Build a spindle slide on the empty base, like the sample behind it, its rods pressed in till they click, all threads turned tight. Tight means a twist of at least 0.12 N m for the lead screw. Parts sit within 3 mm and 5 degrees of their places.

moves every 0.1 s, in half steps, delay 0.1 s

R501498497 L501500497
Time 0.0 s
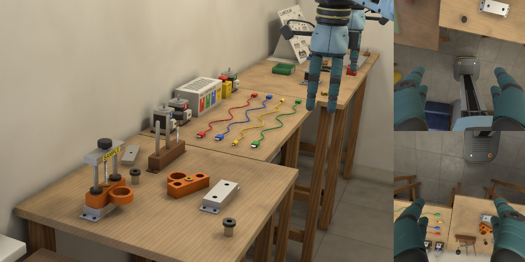C521 R600572577500600500474500403112t519434631i519566631m481566631r481434631e674520596 L563568482500600500525500597112t519566631i519434631m481434631r481566631e591526412

B503499501
B509496504
R502500499 B519492509
L497500503 B529488514
B538485518
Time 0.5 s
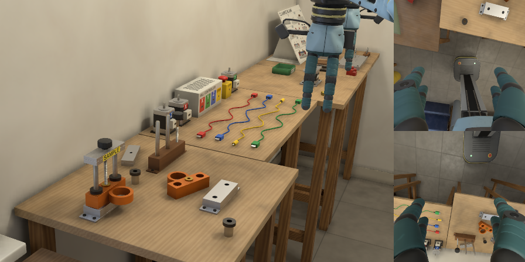C521 R593572579500600500477500403112t519434631i519566631m481566631r481434631e665519601 L558568483500600500523500597112t519566631i519434631m481434631r481566631e587526415

B545483522
B551480525
B555479527
R501498498 B558477528
B559477528
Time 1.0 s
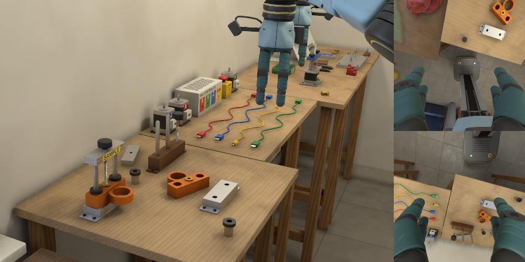C521 R561572588500600500485500401112t519434631i519566631m481566631r481434631e632519615 L535568490500600500515500599112t519566631i519434631m481434631r481566631e570526423

B559477528
B556479527
B552480525
B546482522
L507498495 B539485519
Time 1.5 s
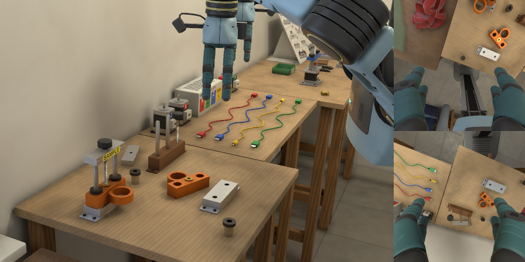C521 R526572595500600500495500400112t519434631i519566631m481566631r481434631e596520628 L510568494500600500505500600112t519566631i519434631m481434631r481566631e552526431

B530488515
B521491511
B512495506
hold
hold
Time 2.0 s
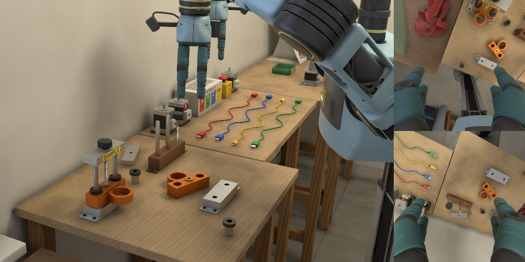C521 R515572596500600500498500400112t519434631i519566631m481566631r481434631e583520632 L501568495500600500502500600112t519566631i519434631m481434631r481566631e546526433

hold
hold
hold
hold
hold
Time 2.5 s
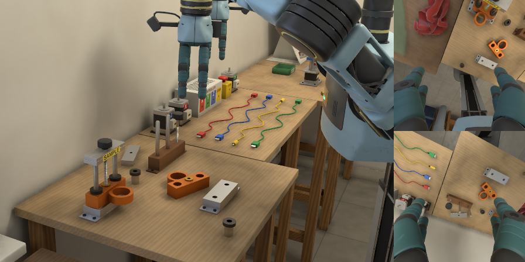C521 R515572595500600500498500400112t519434631i519566631m481566631r481434631e583519631 L501568494500600500502500600112t519566631i519434631m481434631r481566631e546526433

hold
hold
hold
R502500504496504502500
R503500510492510503500
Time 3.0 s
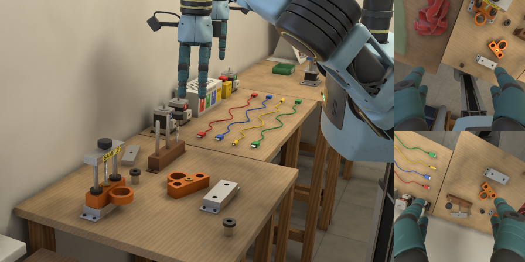C521 R515572595500600499498499400112t519434631i519566631m481566631r481434631e583520631 L502568494500600500502500600112t519566631i519434631m481434631r481566631e546526433

R507500518484518505500e525516520
R510502523476526508500e538524528
R512506525467532510500e551538537
R512510523459538511500e555554544
R511514513449540511500e555572550
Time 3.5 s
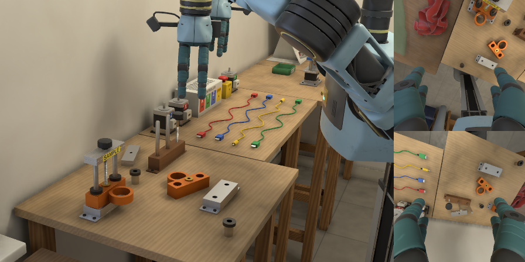C521 R516573599493598483481482404112t519434631i519566631m481566631r481434631e591526638 L502568494500600500502500600112t519566631i519434631m481434631r481566631e546526433

R508518497439540510500e552588555
R504520476430538507500e542602553
R499520448424532501500e521614551
R495514418420524497500e501626546
R495508388417512491500e472632538
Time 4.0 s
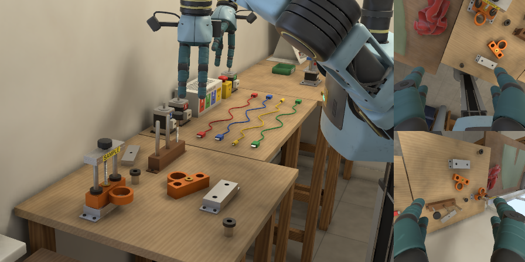C521 R516576594480580443460440430112t519434631i519566631m481566631r481434631e598546648 L502568495500600500502500600112t519566631i519434631m481434631r481566631e546526433

R494508372427494491500e438632530
R486520373448470499500e403628514
R474538379475448514500e367608495 Le500500500
R466556382502430528500e340580474
R464568380522420537500e329538455
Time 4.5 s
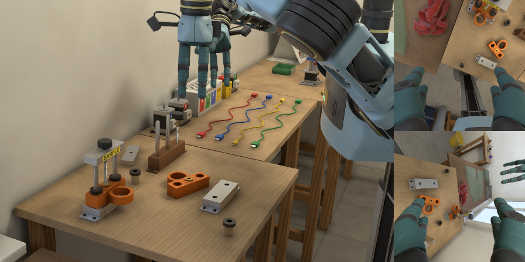C521 R512581570495556418473420447112t519434631i519566631m481566631r481434631e580570650 L502568495500600500502500600112t519566631i519434631m481434631r481566631e546526433

R468574380541416541500e327496437
R475578391553418545500e341464424
R476576411563422546500e362436413
R476570439569428546500e384420409
R470560468573436543500e406406406
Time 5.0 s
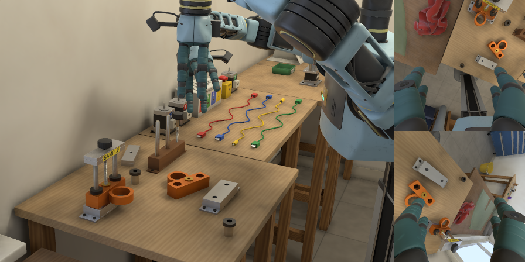C521 R507597550516582444531442424112t519434631i519566631m481566631r481434631e550564636 L502568494500600500502500600112t519566631i519434631m481434631r481566631e546526433

R464548494573444539500e430402410
R459532513568454536500e453406421
R459520523560464532500e467418428
R464508526550474527500e480434441
R472502524537482520500e489450457
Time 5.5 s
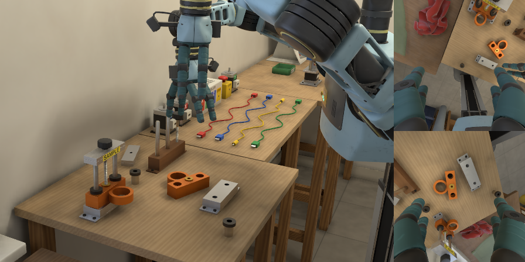C521 R499604552505599489564488424112t519434631i519566631m481566631r481434631e540547621 L502568494500600500502500600112t519566631i519434631m481434631r481566631e546526433

R481498519525490512500
hold
hold
hold
hold
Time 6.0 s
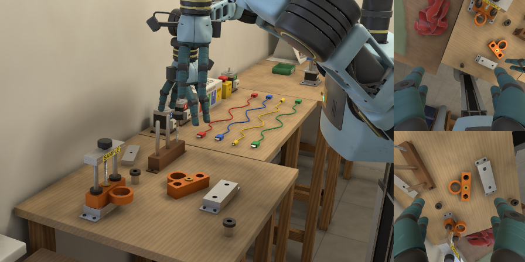C521 R496604554500600500568500426112t519434631i519566631m481566631r481434631e539543618 L502568494500600500502500600112t519566631i519434631m481434631r481566631e546526433

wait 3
R504498500
hold
hold
R504498500
hold
hold
R502512500t500505500i500495500m500495500r500505500
R502528500
R502560500t500505500
R504588500t500504500i500496500m500496500r500504500
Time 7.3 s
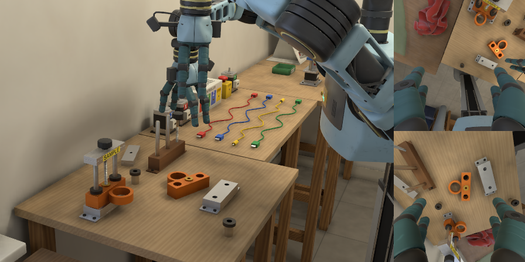C521 R496606554500600500568500426107t519439631i519562631m481562631r481438631e538544618 L502568494500600500502500600112t519566631i519434631m481434631r481566631e546526433

R504614500500498500500t500509502i500486503m500486503r500514503
R504628500t500502500i500498500m500498500r500502500
R504630500t500510501i500484502m500484502r500516502
R504622500t500498499i500502499m500502499r500498499
R504598500t500496499i500505498m500505498r500495498e485538489
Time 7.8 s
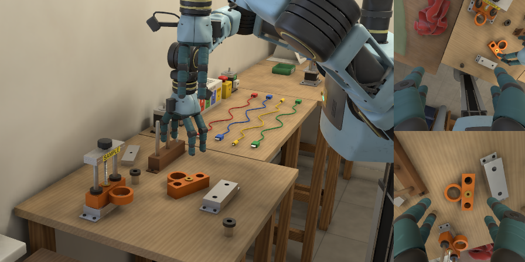C521 R496629554501600500568500427087t519448632i519550633m481550633r481450633e535554617 L502568494500600500502500600112t519566631i519434631m481434631r481566631e546526433

R504570502
R502538502
hold
R502506500i500501500m500501500r500499500
hold
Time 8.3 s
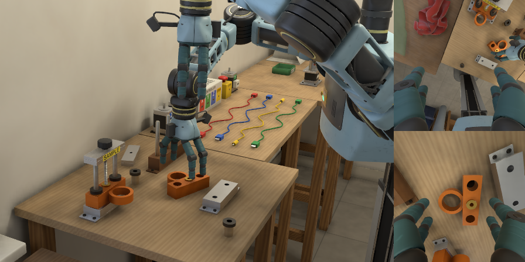C521 R496640554500600500568500427100t519442631i519558631m481558631r481442631e533557616 L502568494500600500502500600112t519566631i519434631m481434631r481566631e546526433

hold
R502498500
R502502500
R504510500
R504528500500502500500
R506546500
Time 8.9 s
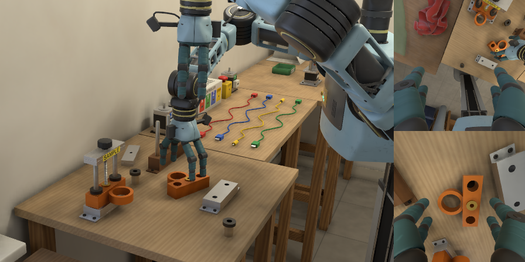C521 R497642554500600500568500427100t519442631i519558631m481558631r481442631e533558615 L502568494500600500502500600112t519566631i519434631m481434631r481566631e546526433

R504552500
R504548502
R502532502
R504518502
hold
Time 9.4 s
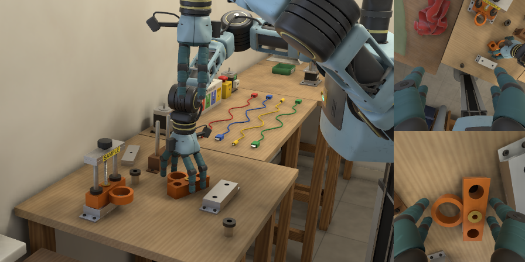C521 R497651554500600500568500426100t519442631i519558631m481558631r481442631e532562614 L502568494500600500502500600112t519566631i519434631m481434631r481566631e546526433

hold
hold
Rt500506500i500494500m500494500r500506500
Rt500505501i500494501m500494501r500506501
Rt500517502i500474502m500474502r500526502
Rt500504500i500496500m500496500r500504500
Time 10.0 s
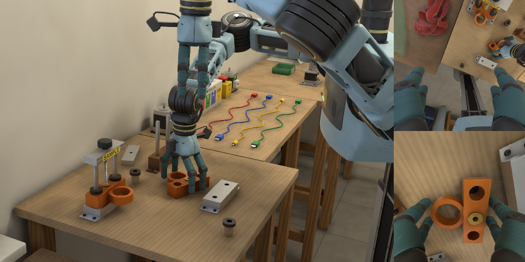C521 R497651554500600500568500426091t519447632i519553632m481553632r481447632e532562614 L502568494500600500502500600112t519566631i519434631m481434631r481566631e546526433

Rt500501499i500503499m500503499r500497499
Rt500508500i500484500m500484500r500517500
Rt500526498i500458494m500459494r500542494
Rt500541491i500439479m500439479r500561479
R502498500t500538492i500443481m500443481r500558481
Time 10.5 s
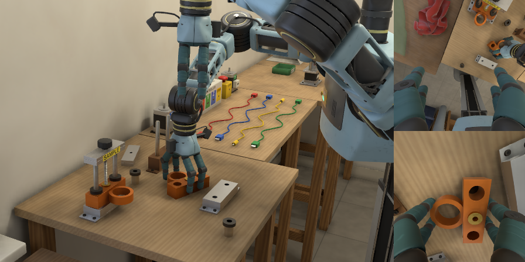C521 R497651554500600500568500426077t519454632i519547632m481547632r481453632e532562614 L502568494500600500502500600112t519566631i519434631m481434631r481566631e546526433

R502486500t499532495i500449486m500449486r500551486
R504472498500498500500t498524497i500458491m500458491r500542491
R515452491500490500500t498517500i500468496m500468496r500532496
R531436484500480500500t498512500i500476498m500476498r500524498
R548434473500470500500t499509501i500481499m500481499r500520499
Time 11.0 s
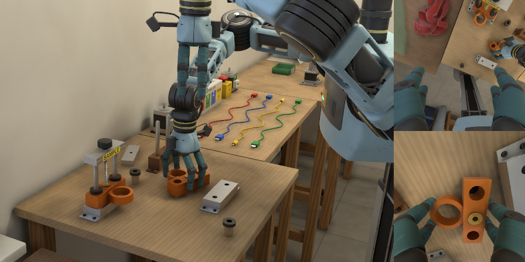C521 R498647554500600500569500428077t520454631i519547632m481546632r481453632e533560615 L502568494500600500502500600112t519566631i519434631m481434631r481566631e546526433

R562440466500460500500i500482499m500482499r500519499
R572452461500454500500t499511500i500481499m500481499r500521499e501470492
R573456459500452500500t499515500i500475498m500475498r500527498
R575458459500450500500t499517499i500472497m500473497r500530497 L502500500
R575458459500450498500t499516500r501529498
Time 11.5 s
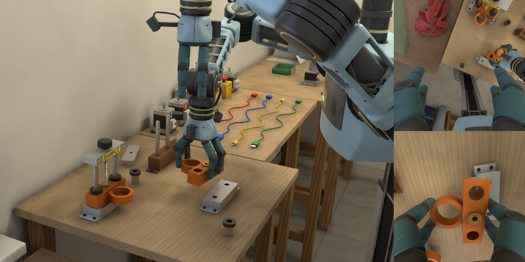C521 R510636547499600500587500450078t519453631i519547632m481547632r481452631e533554614 L502568494500600500502500600112t519566631i519434631m481434631r481566631e546526433

R573460459500450498500t499515500i501474498m501474498r501528498
R573464459500452498500t499513500i501477498m501477498r501525499
R568482463500456500500t499512500i501478498m501479498r501523499
R558504468500462500500i501479499m501480499r501522499
R539524479500474500500t499511500i501480499m501480499r501521499
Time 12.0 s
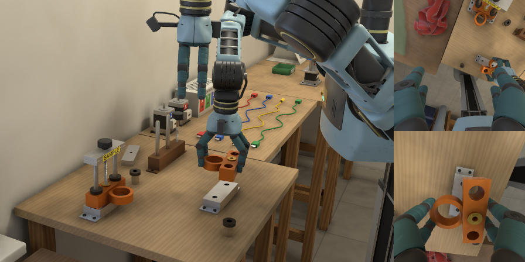C521 R524630539499600500598501481078t519453631i519547632m481547632r481452631e532551610 L502568494500600500502500600112t519566631i519434631m481434631r481566631e546526433

R521532489500480498500t499510500i501481499m501481499
R510524497500450498500i501482500m501482500r501519500
R504512500500410498500t499509501i501483500m501483500r501519500e498506498
R502502500498376500500i501483500m501483500r501518500e500502500
R502498500498362500500i501482500m501482500r501519500
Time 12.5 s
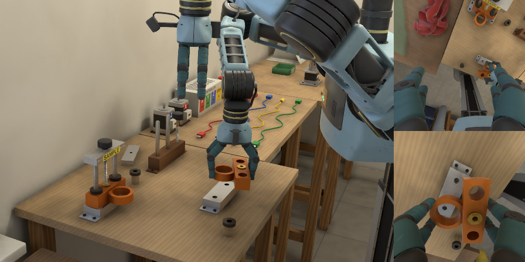C521 R527635537500600500599500516078t519453631i519547632m481547632r481452631e531553608 L502568494500600500502500600112t519566631i519434631m481434631r481566631e546526433

R502498500500356500500t499513500i501477499m501478499r501524499
R502498502500354500500t499517500i501472498m501472498r501529498
R502498502500354500500t499518499i501471497m501471497r501531497
R502496502500354500500i501471497m501471497r501531497e500504502
R502496500500354500500t499516499i501472497m501472497r501529497
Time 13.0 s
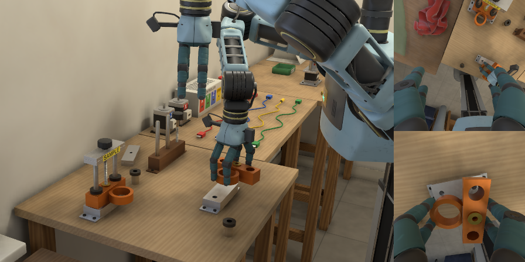C521 R527635537500600500541500591077t519454632i519547632m481547632r481452632e531554609 L502568494500600500502500600112t519566631i519434631m481434631r481566631e546526433

R502496500500354500500t499515500i501474498m501474498r501527498
R502498500500354500500t499513500i501477498m501477498r501525499e500500500
R502498500500354500500t499511500i501479499m501479499r501522499
R502498500500354500500t499510500i501481499m501481499r501521499
R502496500500360500500i501481499m501481499r501520499
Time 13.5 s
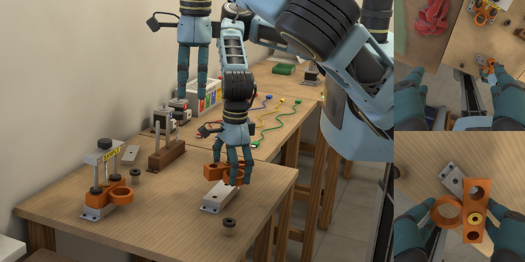C521 R527635537500600500445500584078t519453631i519547632m481547632r481452631e531555609 L502568494500600500502500600112t519566631i519434631m481434631r481566631e546526433

R502496502500398500500i501482500m501482500r501519500
R502496502500440500500t499509501i501482500m501483500r501519500
Ri501483500m501483500r501519500
Ri501482500m501482500r501519500
Rt499514500i501477499m501477499r501525499
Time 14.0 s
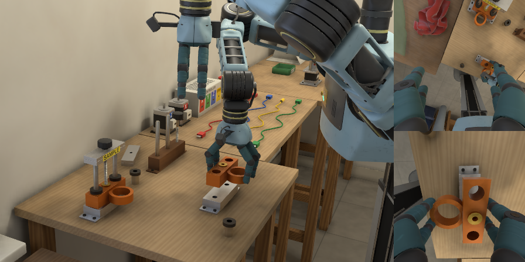C521 R527635537500600500409500542078t519453632i519547632m481547632r481452632e531555609 L502568494500600500502500600112t519566631i519434631m481434631r481566631e546526433

Rt499517499i501472497m501472497r501530497
R502504500t499518499i501470497m501470497r501532497
R502514500500500502500i501470497m501470497r501531497
R502530500t499515500i502474498m502474498r502527498
R502546500498498504500t499513500i502477498m502477498r502524499e493516488
R502548500t498511500i502479499m502479499r502522499
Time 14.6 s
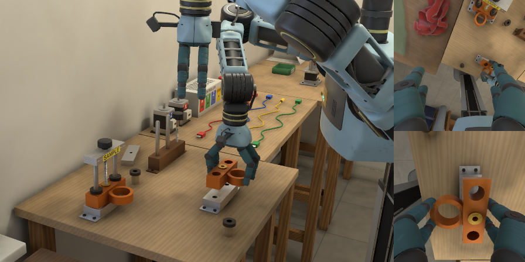C521 R527638537500600500409500542077t519454631i519547632m481547632r481453632e530557608 L502568494500600500502500600112t519566631i519434631m481434631r481566631e546526433

R502540500i502480499m502480499r502521499
R504526500500500502500t499510500i502481499m502481499r502520499
Ri502481499m502481499r502520499
Ri502481499m502481499r502520499
Ri502482500m502482500r502519500
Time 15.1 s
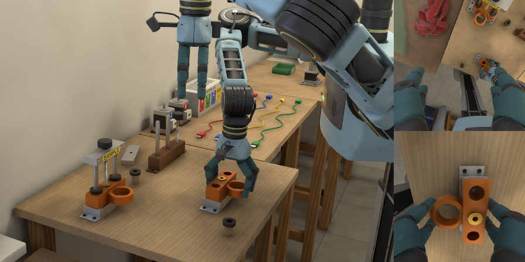C521 R527645537499600500409499542078t519453631i519547632m481547632r481452631e529559607 L502568494500600500502500600112t519566631i519434631m481434631r481566631e546526433

R502502502t499509501i502483500m502482500r502518500
Ri502483500m502483500r502517500
Rt499508501i502484500m502484500r502517500
R502500502t499511500i502480499m502480499r502521499
Rt499514500i502476499m502476499r502526499
R502500502t499515499i502474498m502474498r502527498
Ri502475498m502475498r502527498
Rt499513500i502476499m502476499r502525499
R502502502t499511500i502479499m502479499r502522499
Rt498508501i502483500m502483500r502518500
Rt498507501i502485500m502485500r502516500
Rt498506501i502487500m502487500r502514501
Rt499510500i502483500m502483500r502519500
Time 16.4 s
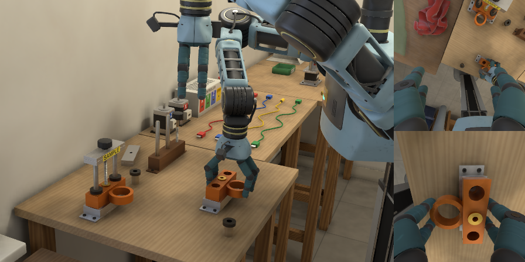C521 R527645537499600500409499542078t519453632i519547632m481547632r481453632e529559607 L502568494500600500502500600112t519566631i519434631m481434631r481566631e546526433

Rt499514500i502476499m502476499r502526499
Rt499517500i502472498m502472498r502530498
Rt499508500i501486500m501486500r501515500
Rt500499500i500501500m500501500r500499500
R502494500t500497500i500502500m500502500r500497500
R502482500t500495500i500504500m500504500r500495500
R502468500t500492500i500507500m500507500r500493500
R502460500i500507500m500507500r500493500
R502464500r500496500
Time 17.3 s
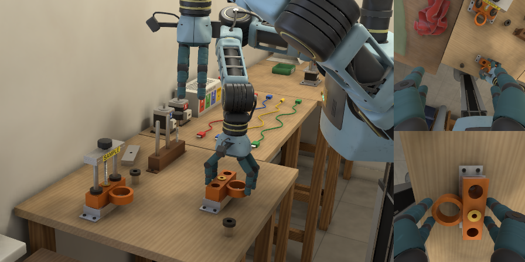C521 R527641537499600500409499542093t519445632i519554632m481554632r481445632e530557608 L502568494500600500502500600112t519566631i519434631m481434631r481566631e546526433

hold
hold
R502496502
Ri500500499
hold
R502498498t500505500i500496500m500495500r500504500 L502500500
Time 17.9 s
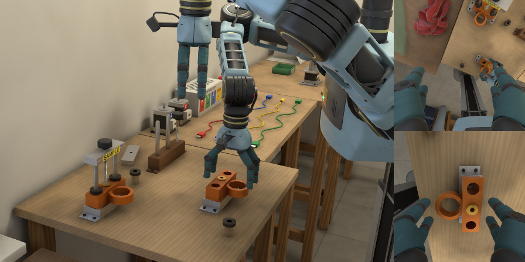C521 R527638537499600500409499542096t519444632i519556631m481556632r481444632e530556609 L502568494500600500502500600112t519566631i519434631m481434631r481566631e546526433

R503496490500504500500t500511500i500488500m500489500r500510500 L496504502
R502490476500510500500i500488500r500510499 L484514503
R505482450500522500500t500510500i500489500m500490500r500510500 L464528506
R505476424500532500500t500511500i500489500m500490500r500511500 L445544510
R506474401500542498500t500511500i500488500m500489500r500512500 L427558513
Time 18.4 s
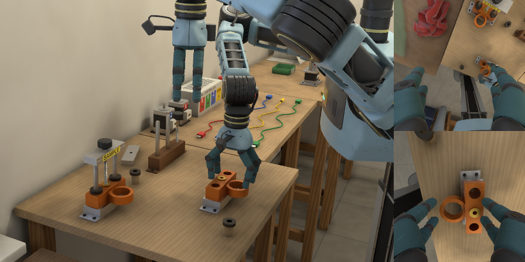C521 R527636531499600500413499550068t519458632i519542631m481544632r481456631e528556603 L497572495501600500502500600112t519566631i519434631m481434631r481566631e543528435

R506474385500548498500t500511500i500488500m500489500r500511500 L415568514
R508478377498550498500t500506500i500490500m500489500r500511500 L415570514
R508484377498550500500t500505500i500495500m500495500r500505500e492502384 L421566513
R509502391498544500500t500504500i500496500m500494500r500505500e499506394 L441550512
R508520413498536500500t500508498i500489498m500489498r500510498e502516410 L458534509
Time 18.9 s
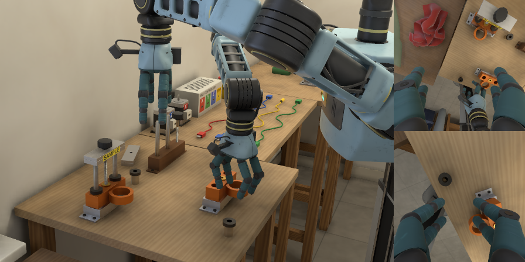C521 R528633508500600501434500575045t519470632i519530631m481531632r481469632e525556581 L481584497501600500502500600112t519566631i519434631m481434631r481566631e534534443

R506536445498524500500t500502499i500498499m500498499r500502499 L478518505
R504540472i500501500m500500499r500501500
R501530492
Rm500501500
L502500504
